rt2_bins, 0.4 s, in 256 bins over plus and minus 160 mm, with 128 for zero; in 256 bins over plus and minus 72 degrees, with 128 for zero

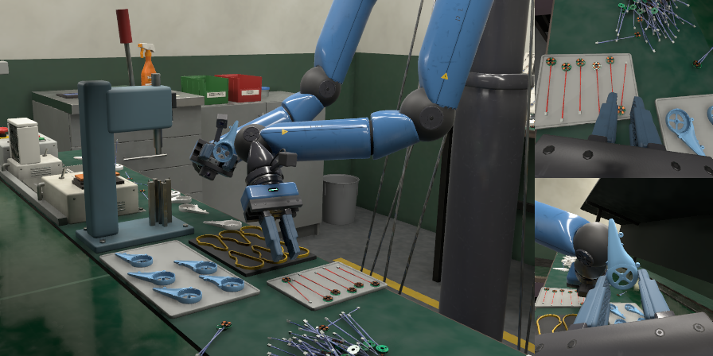R 489 -3 175, 7 97 24, 88 -17 44, 39. L 428 231 55, -6 71 -71, 100 8 0, 20. Base. Camera 740 1178 426, -28 -93 -24, -96 28 1

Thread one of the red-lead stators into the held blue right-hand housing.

0 128 128 128 128 128 128 176 128 134 114 128 128 129 200 128 128 128
